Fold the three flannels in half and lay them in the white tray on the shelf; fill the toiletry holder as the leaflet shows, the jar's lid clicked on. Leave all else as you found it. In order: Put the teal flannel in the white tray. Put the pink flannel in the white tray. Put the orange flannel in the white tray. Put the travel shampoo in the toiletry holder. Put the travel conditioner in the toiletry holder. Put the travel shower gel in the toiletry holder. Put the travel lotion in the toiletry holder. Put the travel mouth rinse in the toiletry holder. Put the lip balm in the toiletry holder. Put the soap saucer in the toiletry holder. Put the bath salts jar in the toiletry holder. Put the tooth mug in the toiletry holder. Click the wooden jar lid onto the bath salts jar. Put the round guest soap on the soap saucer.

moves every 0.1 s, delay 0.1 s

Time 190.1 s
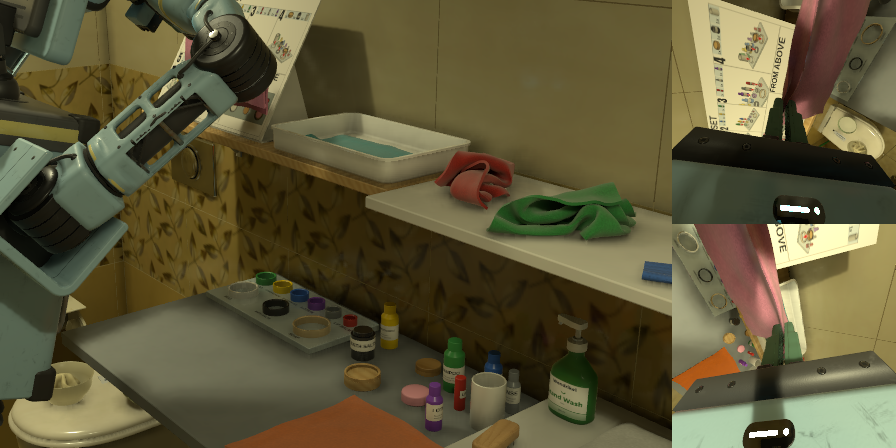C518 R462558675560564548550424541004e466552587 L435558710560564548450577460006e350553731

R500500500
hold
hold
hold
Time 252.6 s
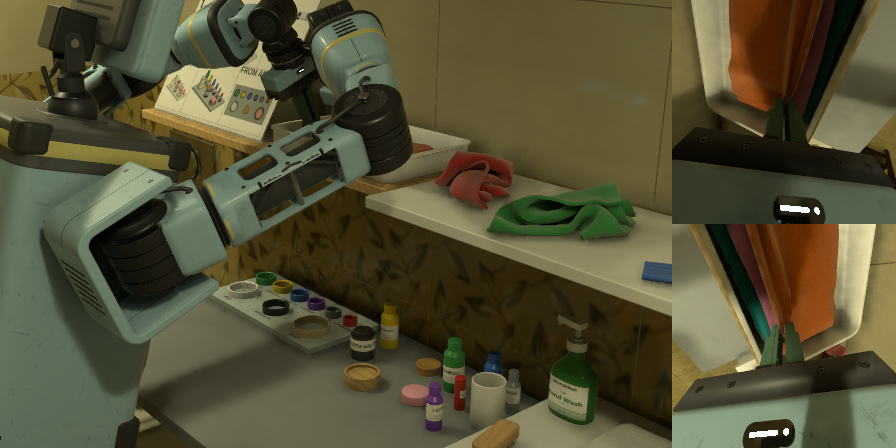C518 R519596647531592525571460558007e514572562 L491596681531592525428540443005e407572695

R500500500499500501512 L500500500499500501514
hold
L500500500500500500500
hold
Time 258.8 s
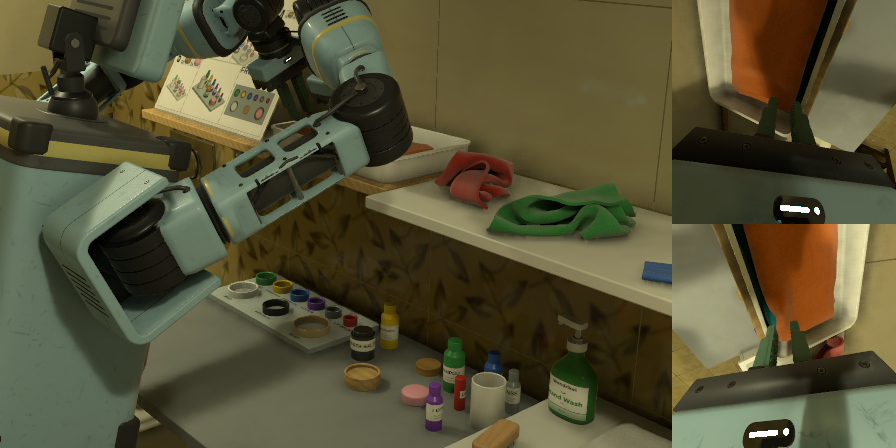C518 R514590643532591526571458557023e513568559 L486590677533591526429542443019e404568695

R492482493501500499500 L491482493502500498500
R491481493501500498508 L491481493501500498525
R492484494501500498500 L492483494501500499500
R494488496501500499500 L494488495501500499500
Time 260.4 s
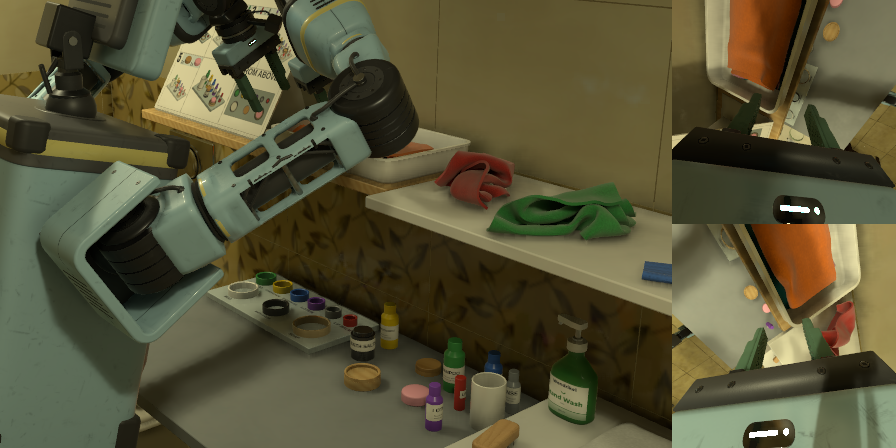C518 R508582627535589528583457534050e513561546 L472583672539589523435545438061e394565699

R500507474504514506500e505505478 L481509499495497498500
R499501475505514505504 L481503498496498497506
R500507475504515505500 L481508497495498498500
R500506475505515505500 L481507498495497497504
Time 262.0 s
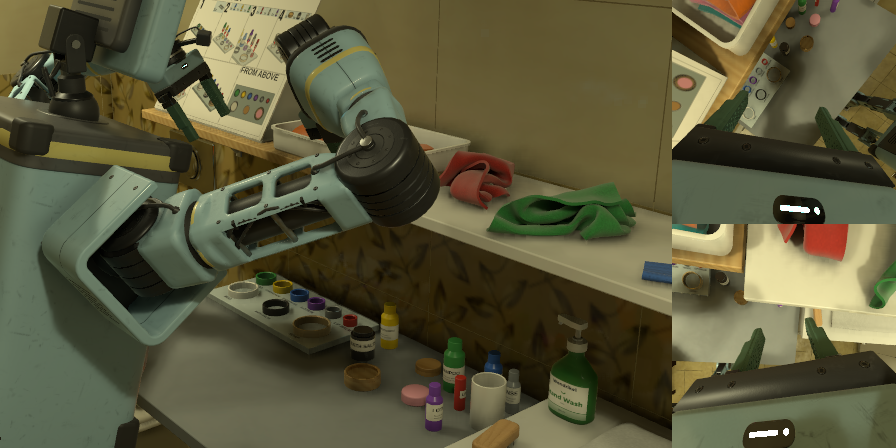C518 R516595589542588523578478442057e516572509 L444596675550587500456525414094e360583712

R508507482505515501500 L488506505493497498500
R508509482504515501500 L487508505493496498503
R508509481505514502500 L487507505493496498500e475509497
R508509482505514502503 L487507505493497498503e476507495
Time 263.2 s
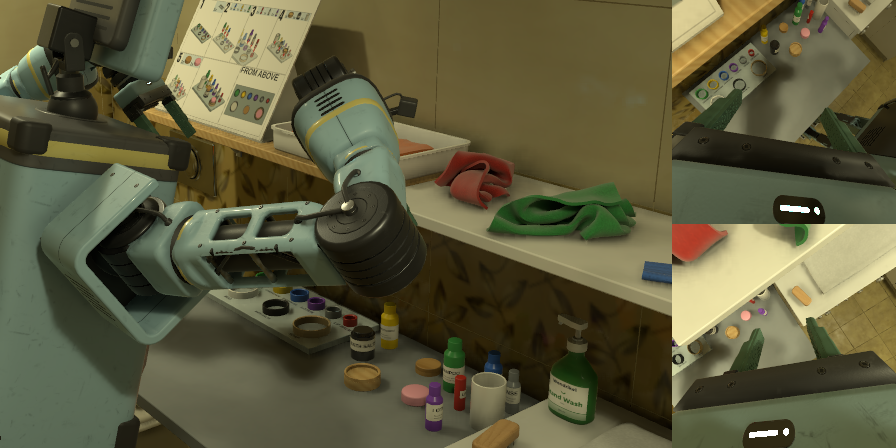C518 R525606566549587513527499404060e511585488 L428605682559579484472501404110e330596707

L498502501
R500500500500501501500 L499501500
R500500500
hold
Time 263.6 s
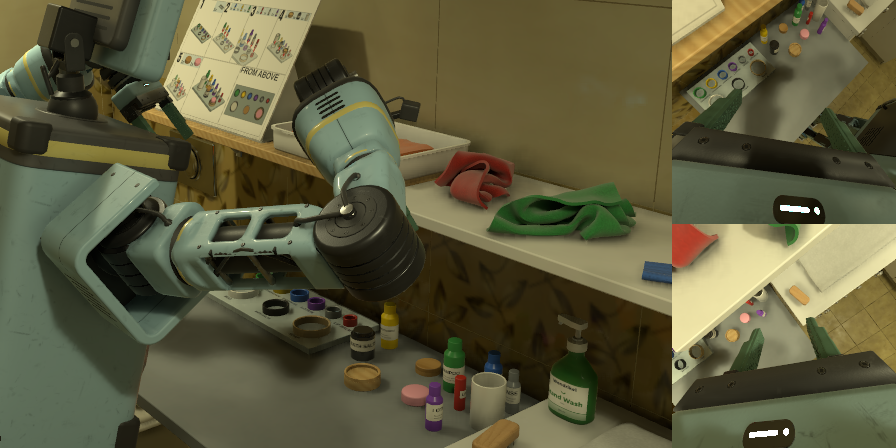C518 R526606565548587512523500403060e510586487 L428606682559579483472500404110e327596706

hold
B500502500
B500506500
B501511500
B501516500
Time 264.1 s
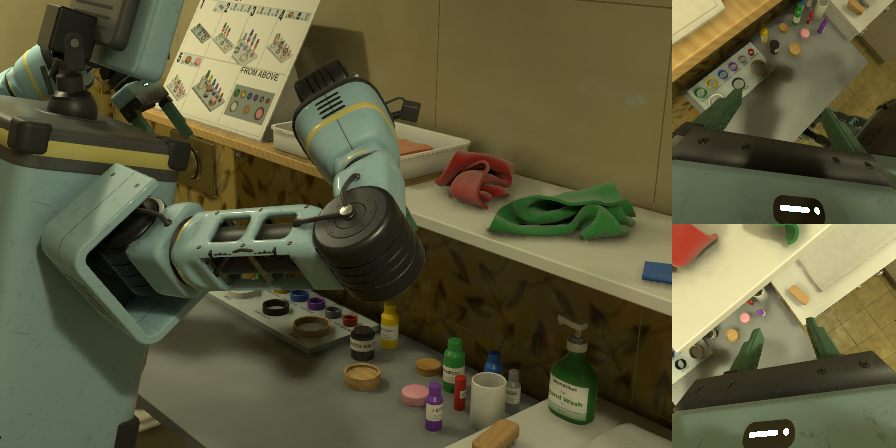C518 R525606566548587512524500403060e509586488 L427605683559579483472500404110e327596707

B501520500
B502523500
B502526500
B502529500
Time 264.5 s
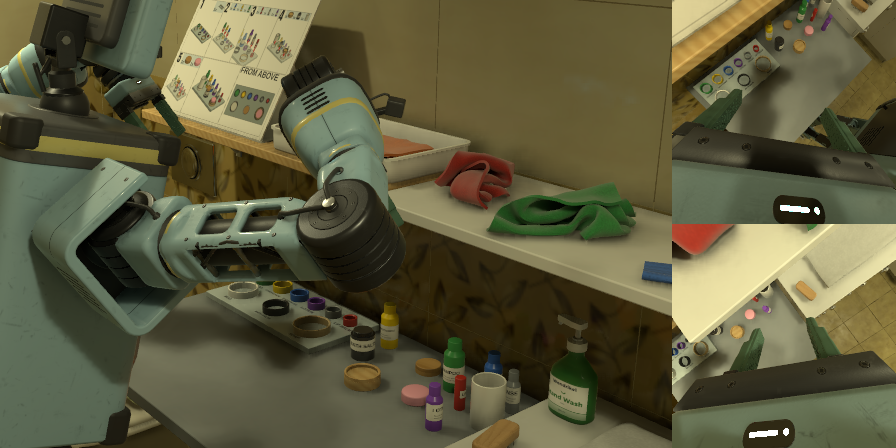C518 R520606573548587512524500403060e505586495 L422605690559579483472500404110e322596714

B502532500
B502534500
B502535500
B503536500
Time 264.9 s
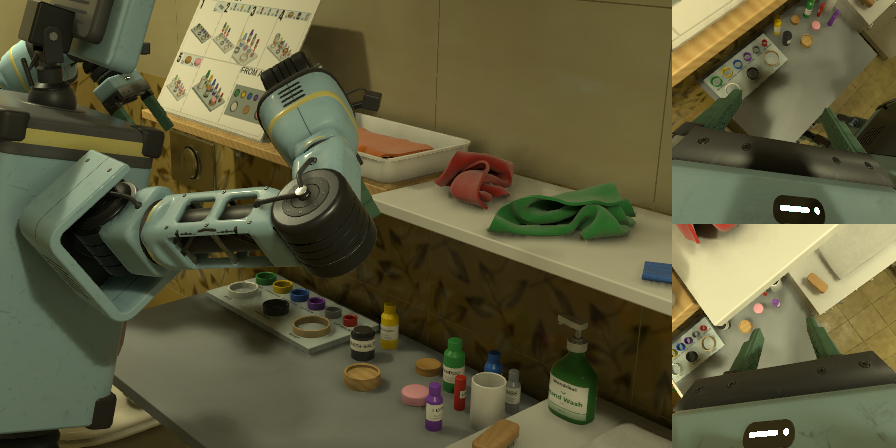C518 R512606584548587512524500403060e497586507 L414605701559579483472500404110e314596725

B503537500
B503537500
B502536499
B502535499
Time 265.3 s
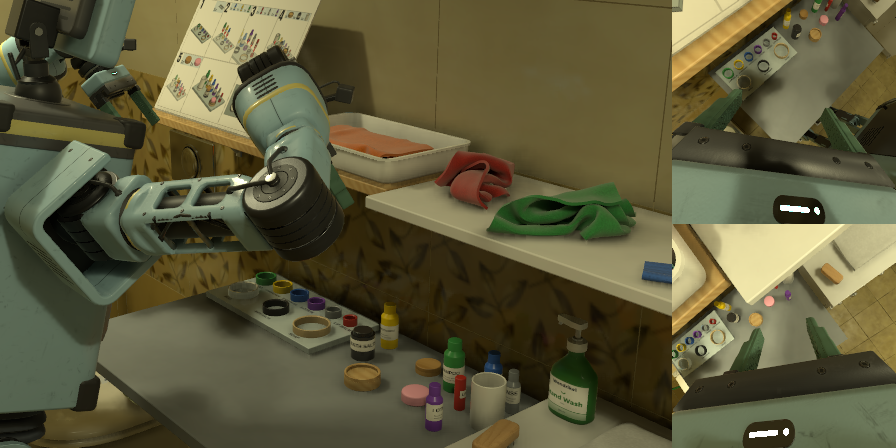C518 R503606598548587512524500403060e488586520 L405606715559579483472500404110e305596739

B502533500
B502530500
B502528500
B502525500
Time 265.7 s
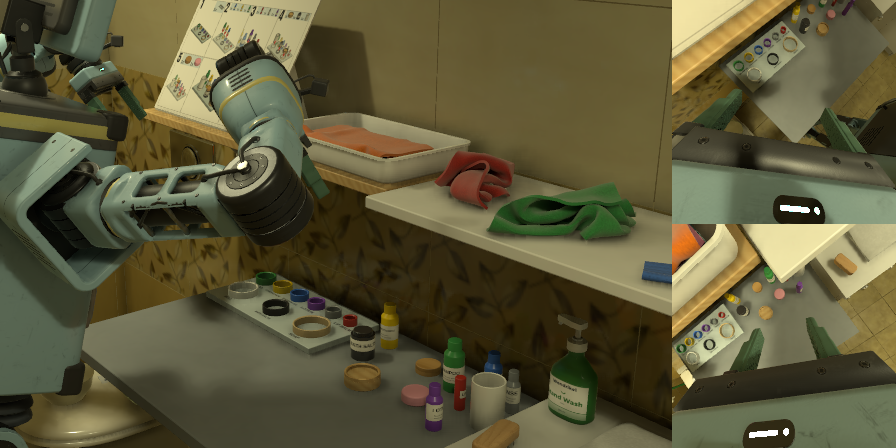C518 R494606610548587511523500403060e479586532 L396606727559579483472500404110e296596751

B501521500
B501517500
B501513500
B501509500
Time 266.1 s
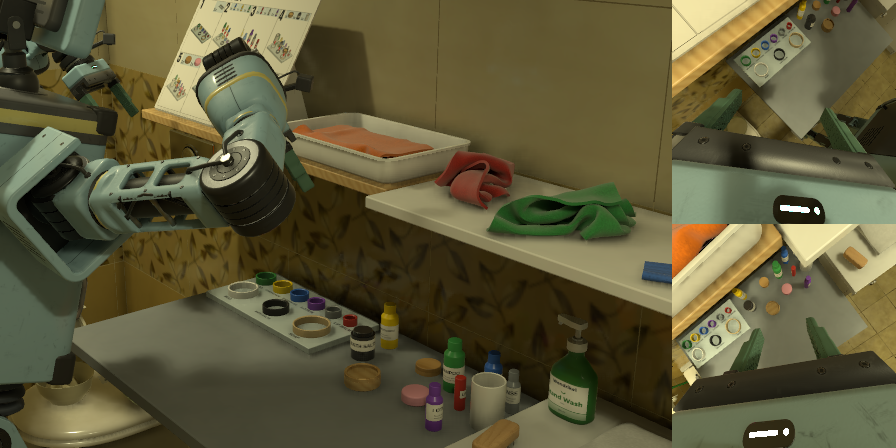C518 R489606618548587511523500403060e473586540 L391606735559579483472500404110e291596759

hold
hold
hold
hold
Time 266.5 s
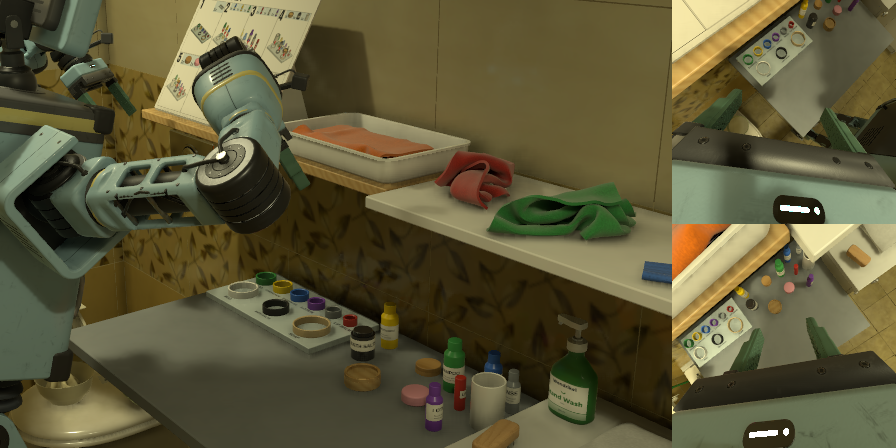C518 R488606620548587511523500403060e472586542 L390606737559579483472500404110e289596761

hold
hold
hold
hold
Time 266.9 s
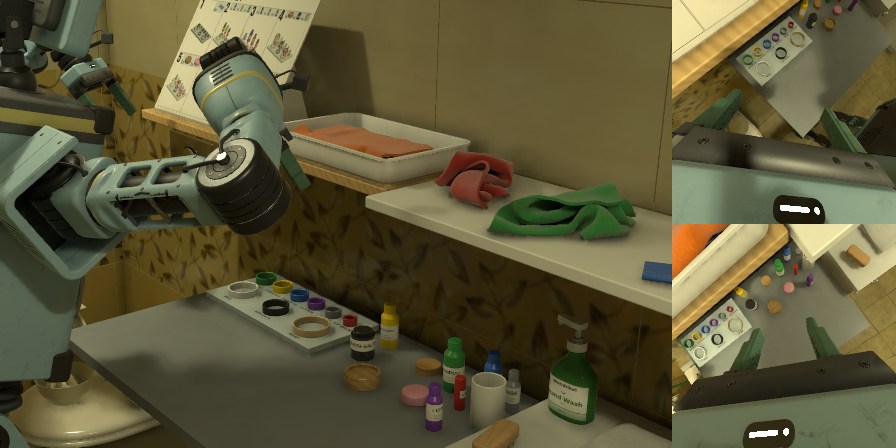C518 R488606620548587511523500403060e472586542 L390606737559579483472500404110e290596761

R500501500 L500501500
R501505501e503507503 L501505501e502506502
R501511501499500501500e508516505 L501511501499500501500e505513503
R501516501e510525507 L501516501e506521505
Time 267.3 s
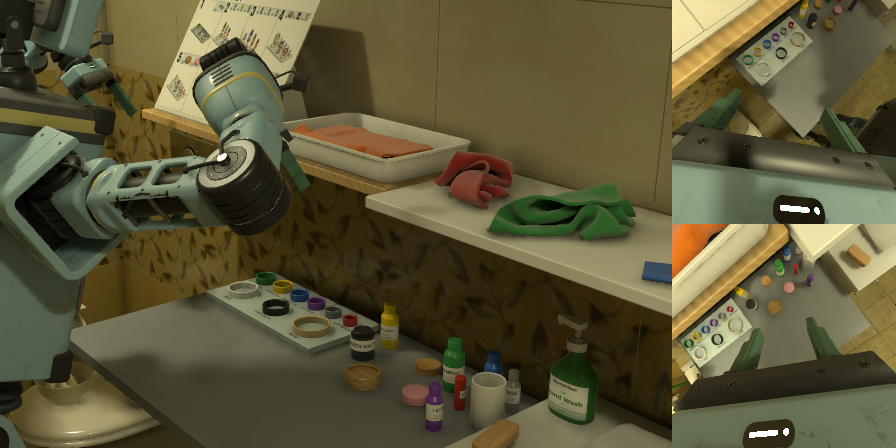C518 R488607620548587512523500403060e473587542 L390606737559579483472500404110e290597761

R501518501e510529507 L501518500e506525505
R500524500e511535508 L500523500e507531506
R500524499500500500500e510536507 L499524500500500500500e505532505
R500527499e508535505 L500527500e502530503
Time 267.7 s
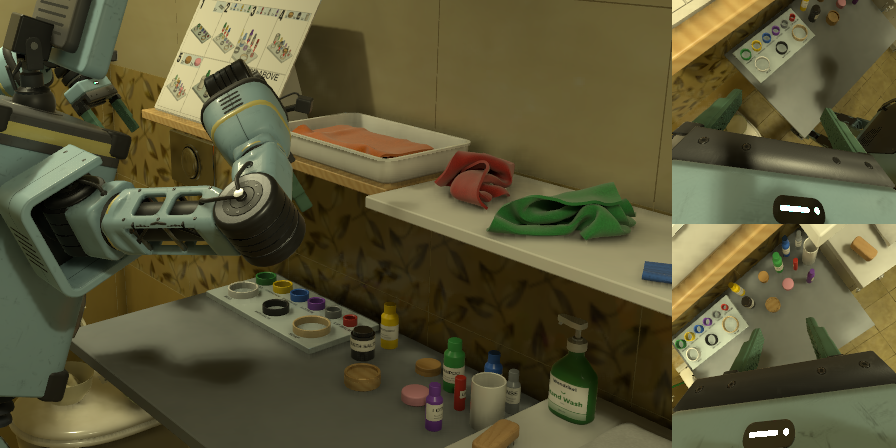C518 R488617620547587511524499403060e477600546 L390616737558579482472499404110e292608764

R500526500e506531504 L500526500e501528502
R500523500e505526503 L500523499e502526502
R500519499e504523502 L499520499e503524503
R500519500e502520501 L499518500e502522502
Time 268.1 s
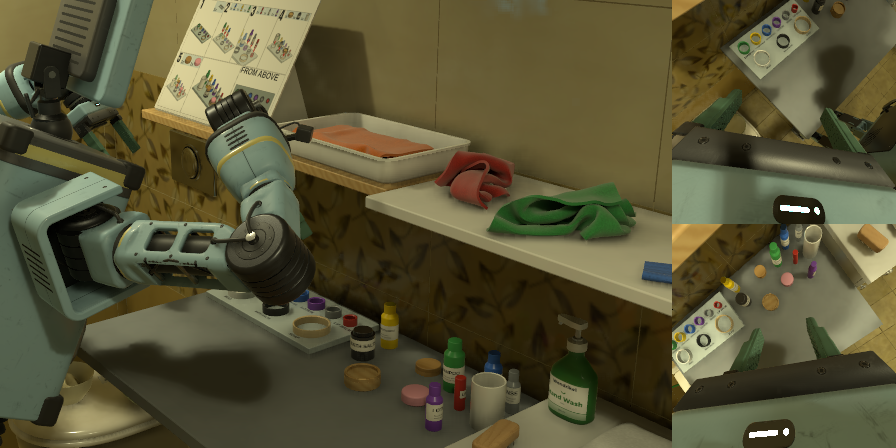C518 R488628620547588511524499403060e480614547 L390627737558579482472499404110e293621765

R499520500e502520500 L500520500e502523502
R499520500e501521500 L500520500e502523502
R500520500e501521500 L500520499e502523502
R500520500e502521500 L500520499e501523501
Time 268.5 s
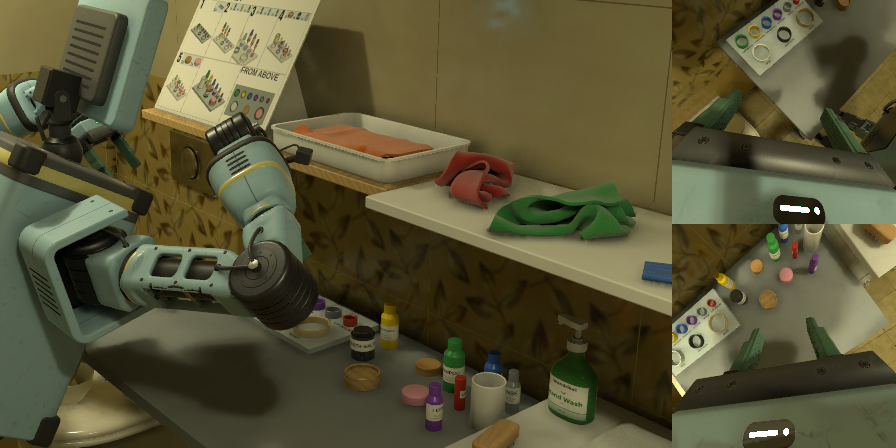C518 R488637620547587511524499403060e481623548 L390636737558579482472499404110e294631766

R500522500e501521500 L500522500e500523501
R500521500500500499500e501521500 L500521500e500523501
R500520500e501522500 L500520500501500499500e500522501
R500521500e501522500 L500521500e499522500
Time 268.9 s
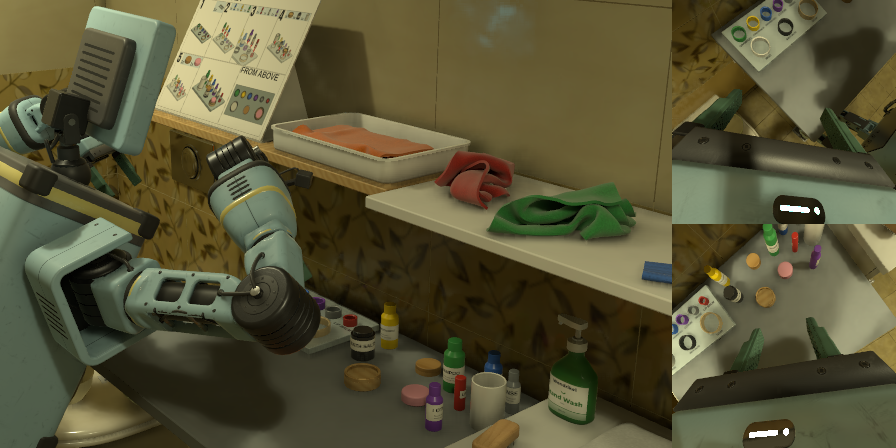C518 R488646620548587511524499403060e481633548 L390645737558579482472499404110e294641766

R500522500e501522500 L500522500e499522500
R500522500501500500500e501522499 L500522500e499521500
R500521500e501521499 L500521500e499520500
R500517500e501517501 L500517500e501518501
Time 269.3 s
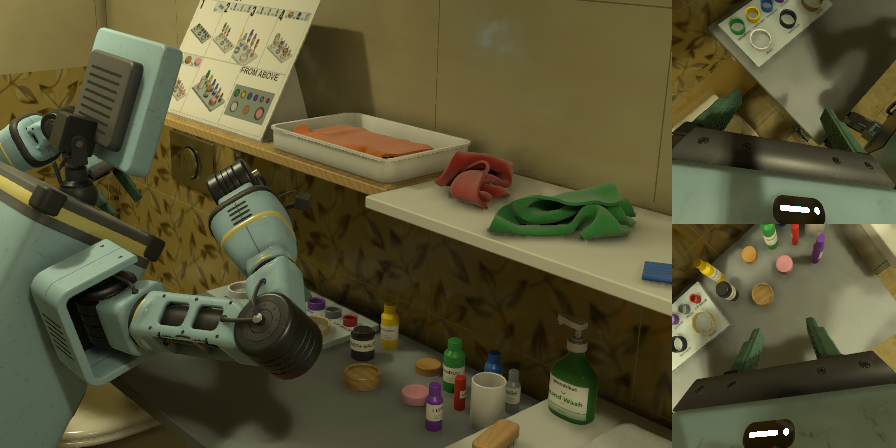C518 R488656620548587511524500403060e482642548 L390655737559579483472500404110e294651767

R499512500e503515503 L500512500e506520504
R499506499e502510503 L499506500e508517505
Le504508503
hold
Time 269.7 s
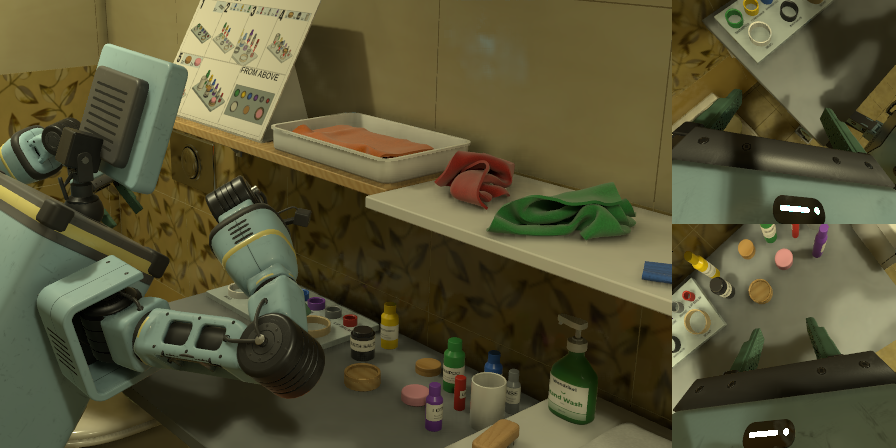C518 R488661620548587512524500403060e483649548 L390660737559579483472500404110e296659768

hold
hold
hold
R505503502
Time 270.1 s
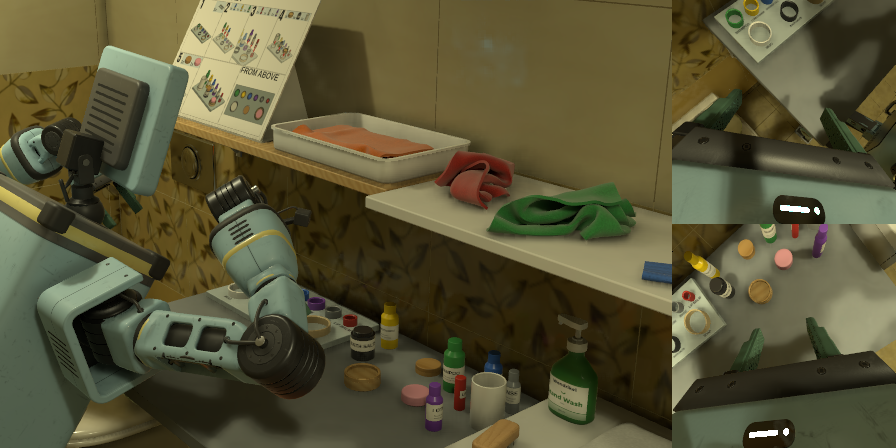C518 R488661620548587512524500403060e483649548 L390660737559579483472500404110e296659768

R511505503
R518507505
R525510507
R532513509
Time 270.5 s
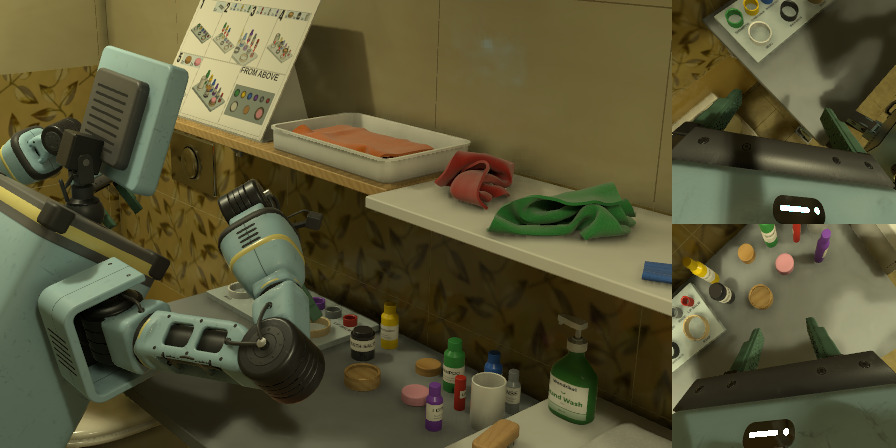C518 R494663621548587512524500403060e483650548 L390660737559579483472500404110e296659768

R536515510500500499500
R538515511
R539515511e504505504
R539515511e504504505
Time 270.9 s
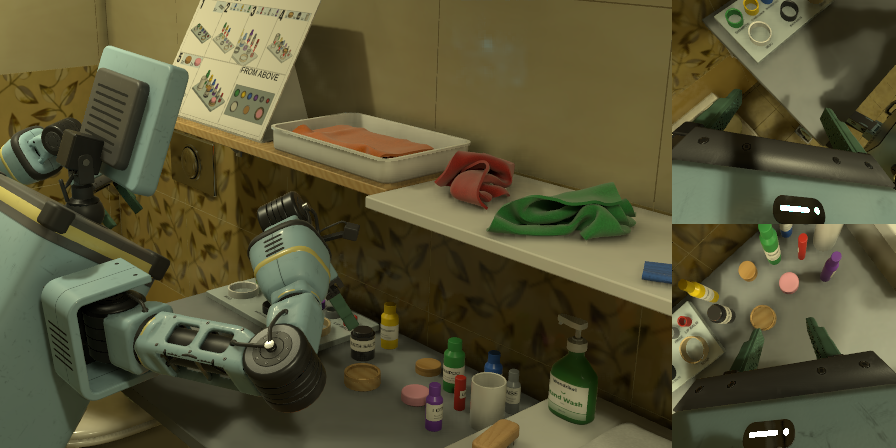C518 R510670626548587511523499403060e484654549 L390660737559579483472500404110e296659768

R538515511e505504506
R538515511e506504509
R539515511
R539515511
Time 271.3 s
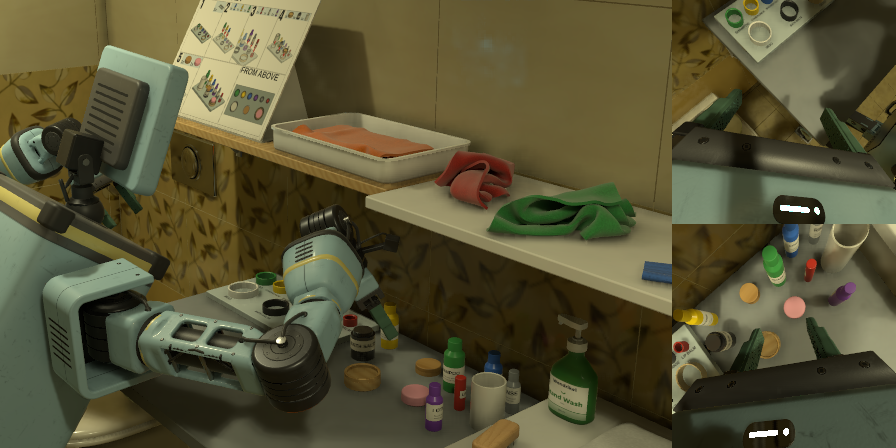C518 R527677630548587511523499403060e486655552 L390661737559579483472500404110e296659768

R538514511
R534513510
R529511509
R521508507
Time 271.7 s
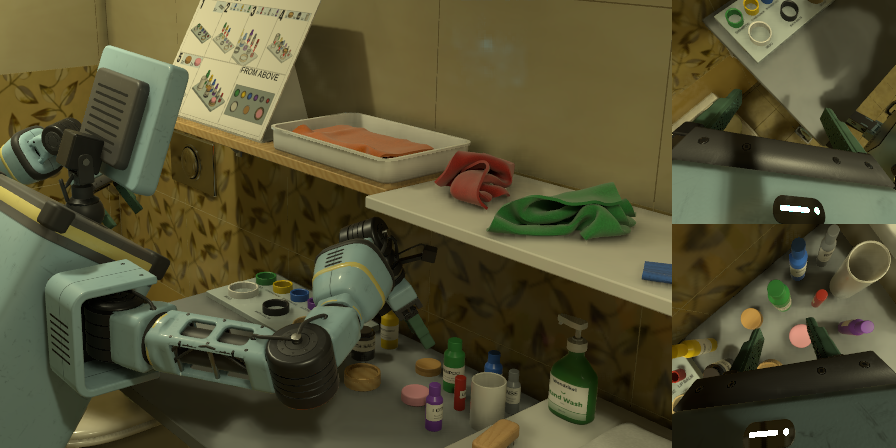C518 R543683634548587511523499403060e490658559 L390660737559579483472500404110e296659768

R513505504
R506502502
hold
hold
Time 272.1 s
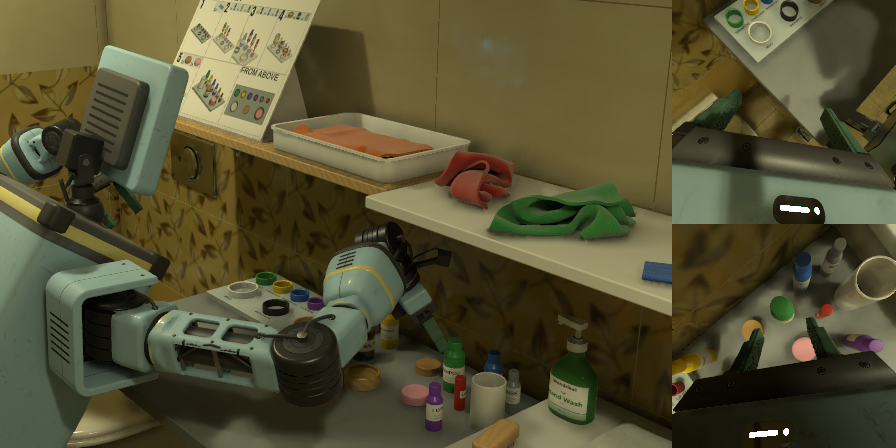C518 R548685636548587511523500403060e491659562 L390660737559579483472500404110e296659768

R502503501
R505507501500500500497
R509511502
R512514503
R514516503e502502505
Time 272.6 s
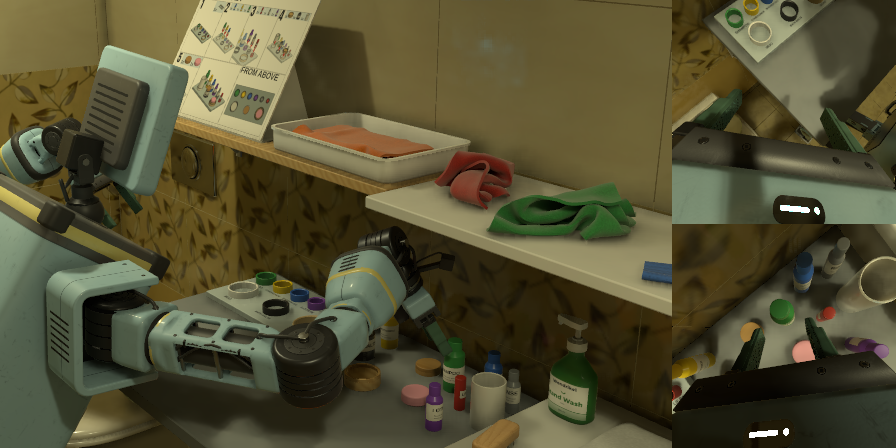C518 R550687636548587511524500403057e492660563 L390660737559579483472500404110e296659768

R513517503e502502504 Le500501499
R510515503e501504503
R508514502500500499497e501505503
R508511502e501504503
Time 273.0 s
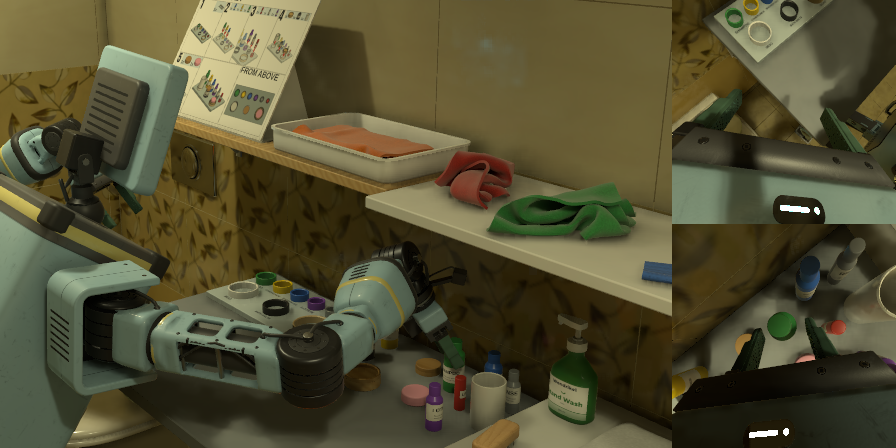C518 R555695638548587511523500403057e493661565 L390661737559579483472500404110e296659768

R506511502e501501502
R504508502e501501502
R503504501
R502502500
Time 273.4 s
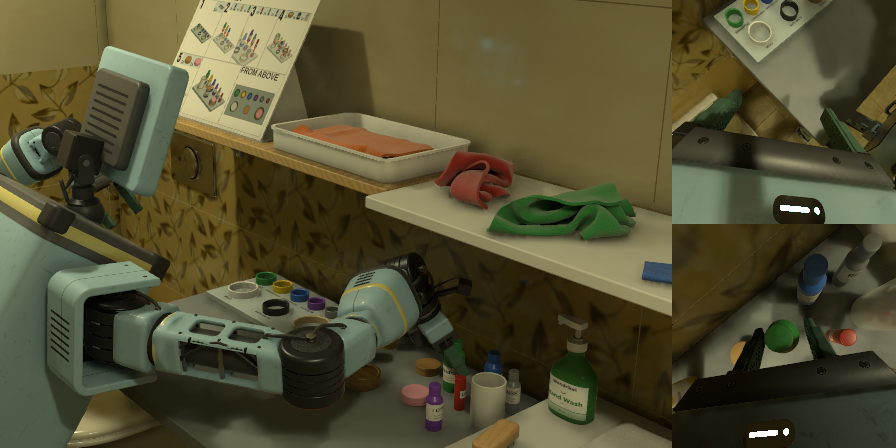C518 R558699638549586511523499403054e493662566 L390661737559579483472500404110e297660768

hold
hold
hold
R499500500500500501494
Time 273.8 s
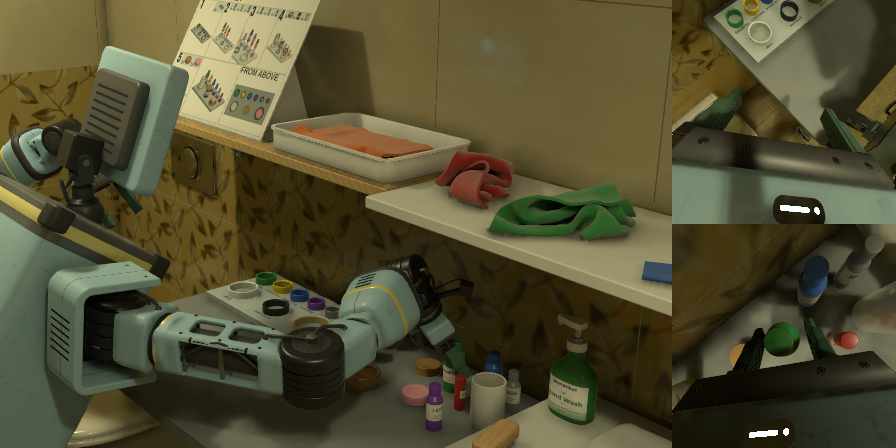C518 R559700638549586511523499403054e493663566 L390660737559579483472500404110e297660768

hold
R500500500500500500494
hold
R500500500500500500494
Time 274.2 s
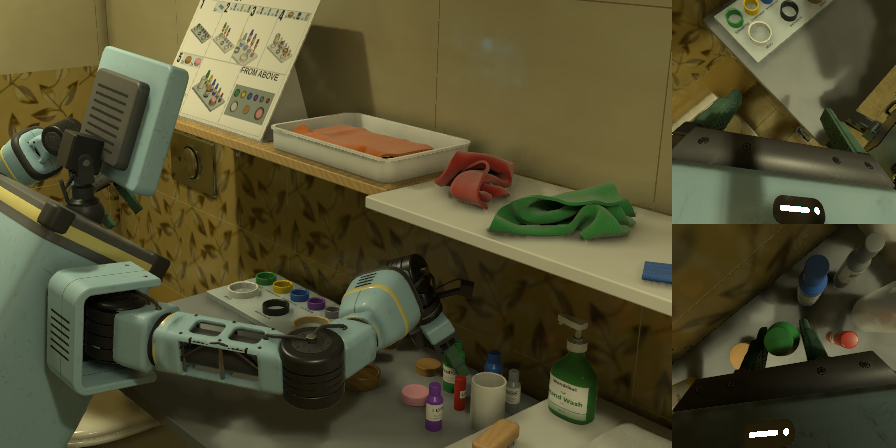C518 R559700638549587511523500403042e493663566 L390661737559579483472500404110e297660768

hold
R500500500500500500494
hold
R500500500500500500494
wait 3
R500497500
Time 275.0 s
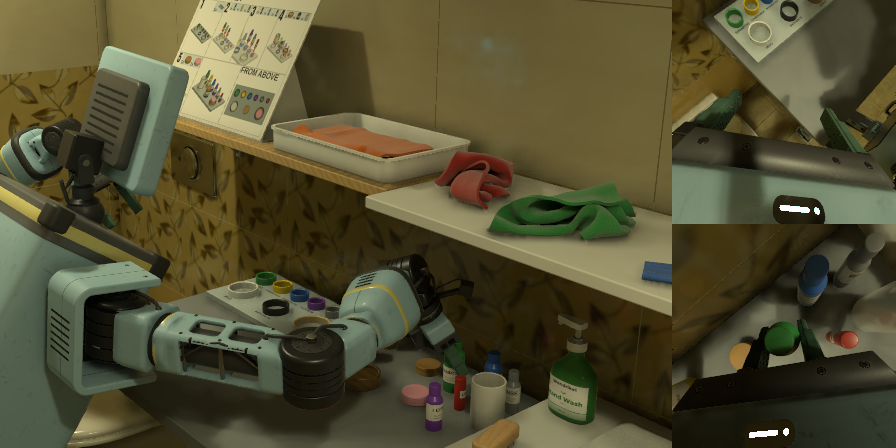C518 R559700638548587511523500403037e493663566 L390661737559579483472500404110e297660768

R500493500
R500487501
R498483501
R491482501500498500500
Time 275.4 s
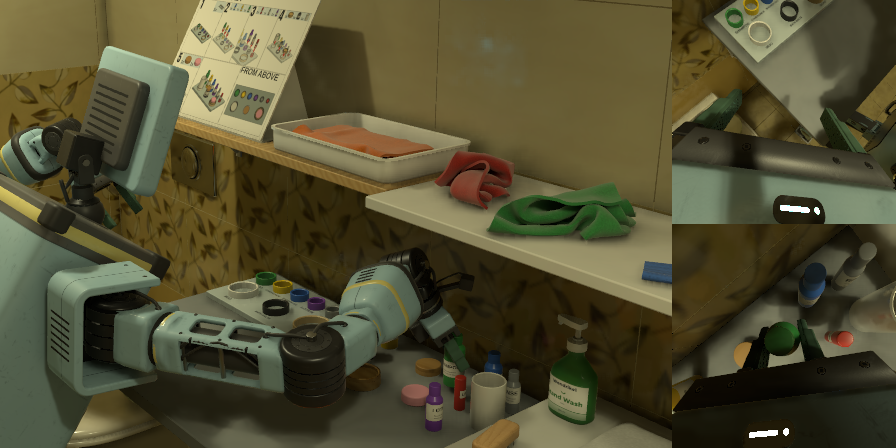C518 R559696639548587511524500403037e493662567 L390661737559579483472500404110e297660768

R482484501500496500500
R473487501500495500500
R467489503500494500500
R463491505500493500500
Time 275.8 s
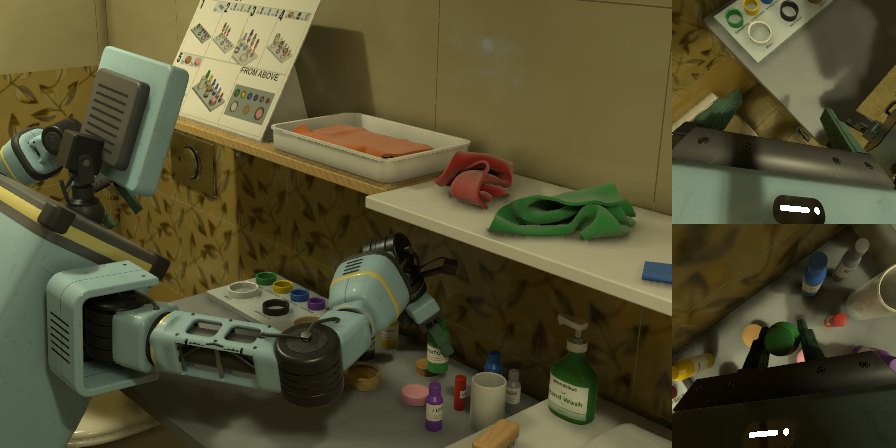C518 R549689639548587514530499404037e492660564 L390661737559579483472500404110e297660768

R461493507500493500500
R460495511500493501500
R458497515500492501500e500496501
R457498518500492500500e502497505
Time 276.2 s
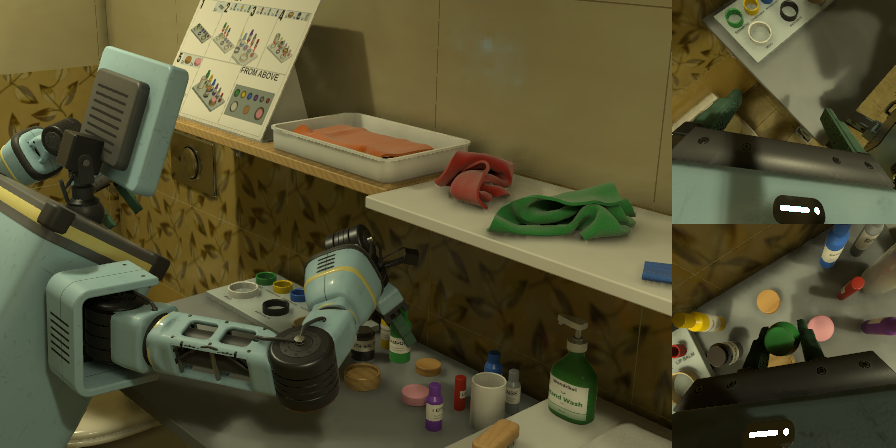C518 R532686643546587520540500408037e490659560 L390661737559579483472500404110e297660768

R457499520500492500500e504498510
R459500523500492501500e506498514
R461499527500492501500e509499523
R464500532500492500500e511499529
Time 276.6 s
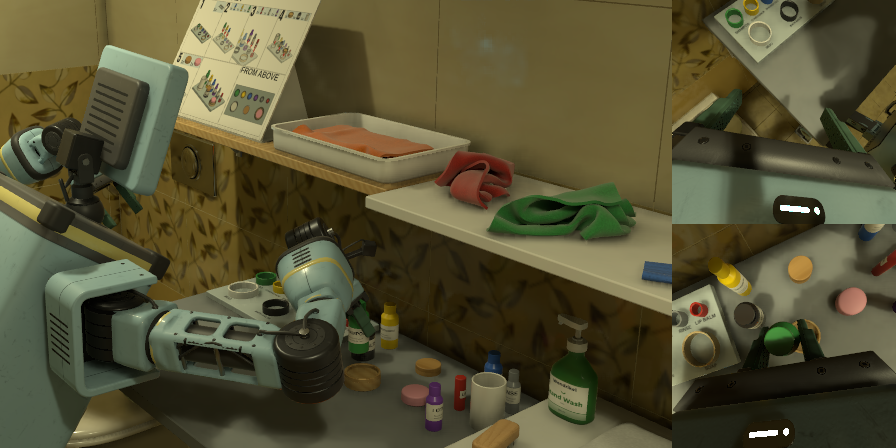C518 R513686653543586525551500414037e492658564 L390660737559579483472500404110e296659768

R467501537500492500500e511498536
R467500539500492501500e510497541
R467501539500492500500
R468501539500491500500
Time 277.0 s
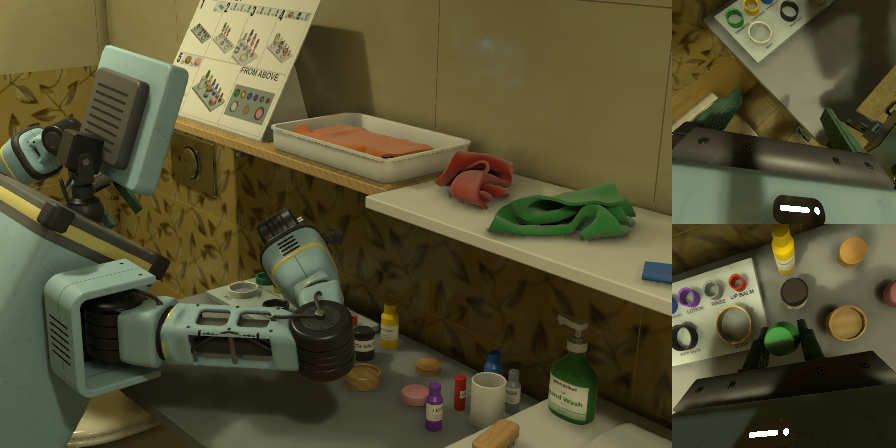C518 R498686670540587530561499421037e497657579 L390661737559579483472500404110e296659768

R468500539500491500500
R468500539500492500500e501497544
R469500539501492500500e498496543
R471500540501491500500e496497541
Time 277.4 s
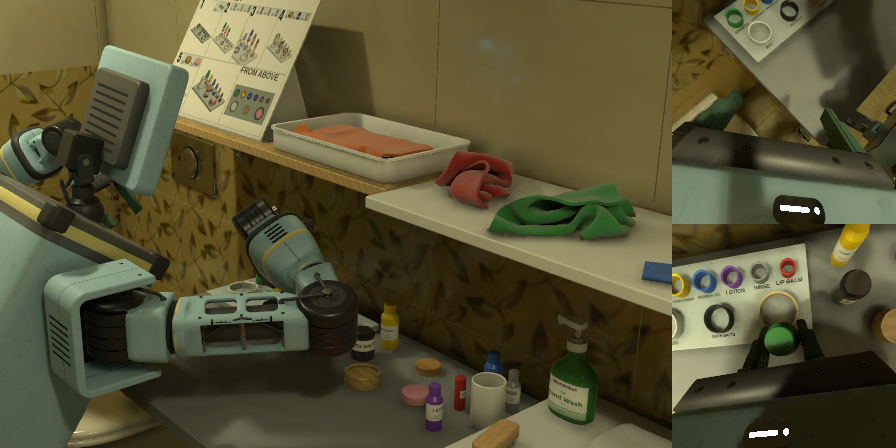C518 R484686687536587534571499429037e499657599 L390661737559579483472500404110e296659768

R474501541500492500500
R477501542500492500500
R480500543500492500500
R482500543501492500500
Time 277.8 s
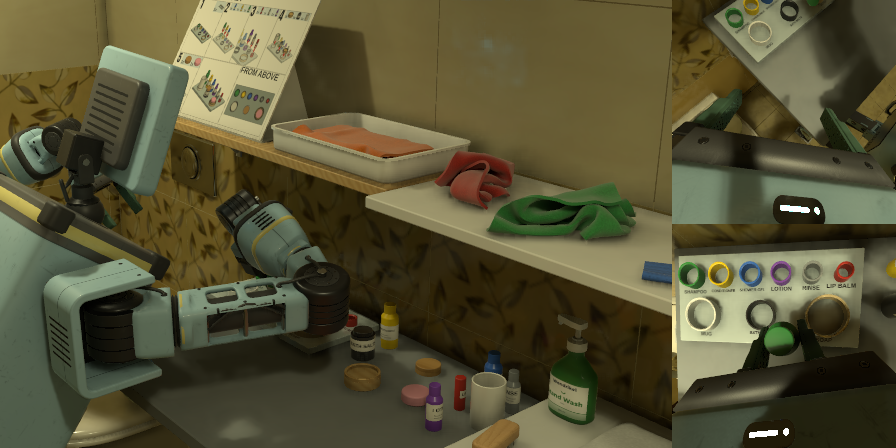C518 R473687706531587539579499439037e496656618 L390661737559579483472500404110e296659768

R482500544501492500500e486497535
R482500544501492500500e483496536
R483500543500492500500e483498532
R487500541500493500500e482499530
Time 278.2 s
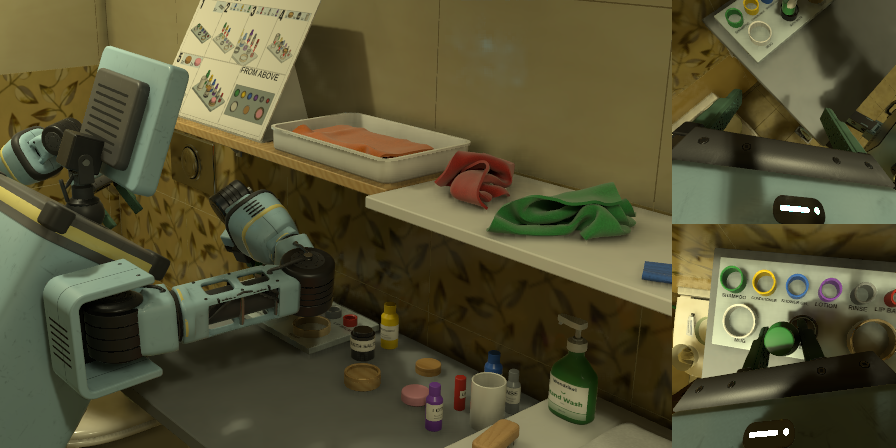C518 R465687726526587542586499449037e489656635 L390661737559579483472500404110e297660768

R491500539501494500500e482499527
R496500537501495500500
R500500535501495500500
R502500534501496500500
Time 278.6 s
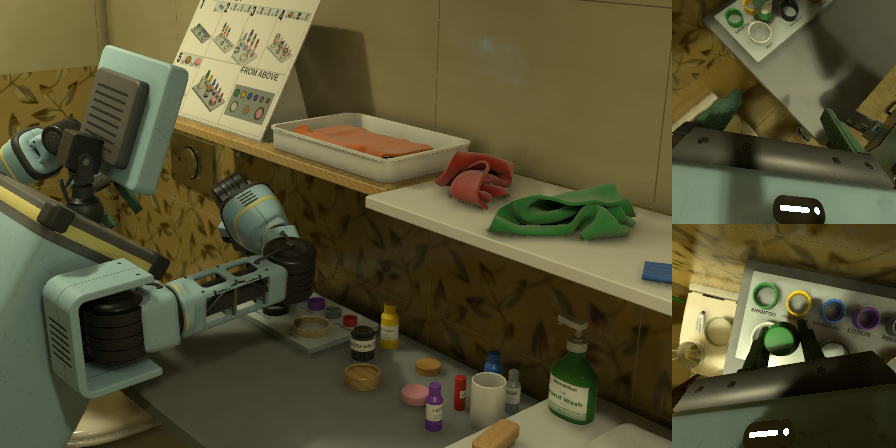C518 R462688743522587544590499456037e481655648 L390661737559579483472500404110e296659768

R503500533501496500500
R503500531501497500500
R503501528501497499500
R502504521
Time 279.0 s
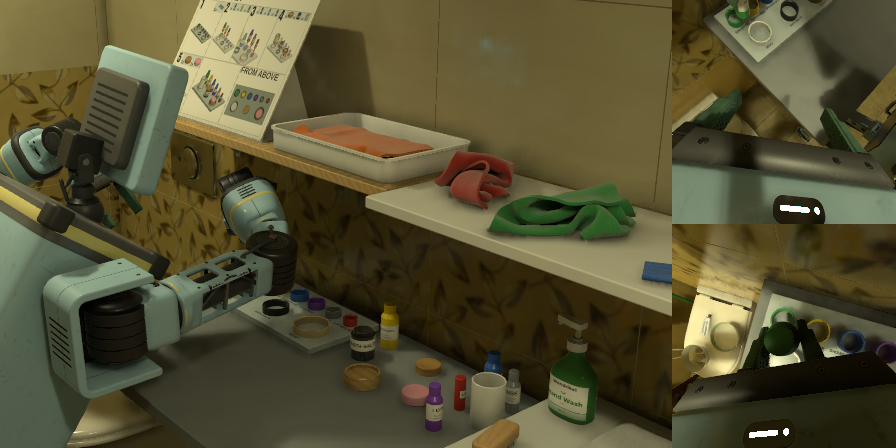C518 R463688757519587546592500462037e472655657 L390661737559579483472500404110e296659768

R502506513500499500500
R502505506500499500500
R501504502
hold
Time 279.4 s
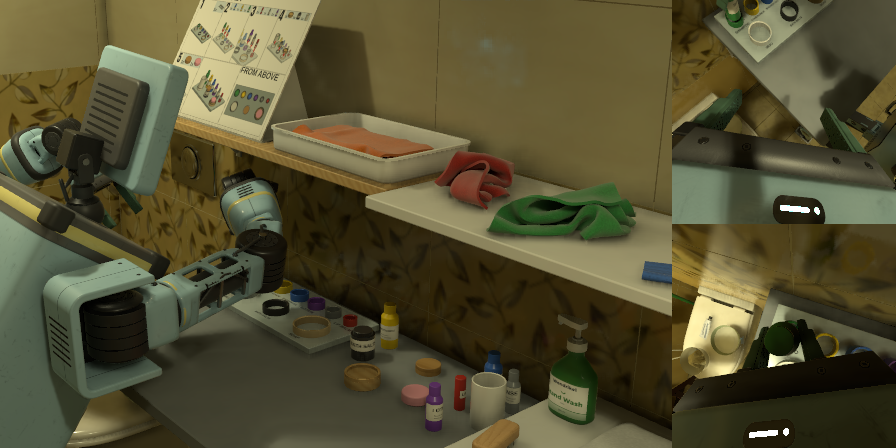C518 R463690762519587546593499464037e467656662 L390661737559579483472500404110e296659768

hold
hold
R501500499
R502501500
R503501500
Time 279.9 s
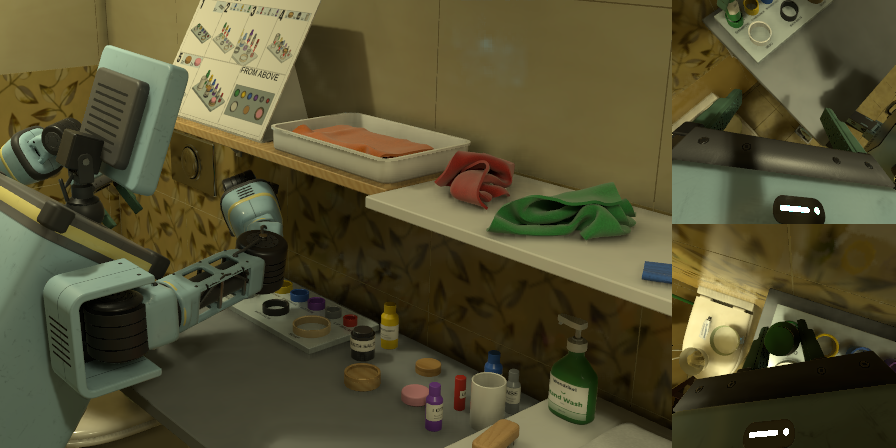C518 R464691762519587546593499464037e467656662 L390661737559579483472500404110e296659768

R502501500
R501500500
hold
hold
R500500501
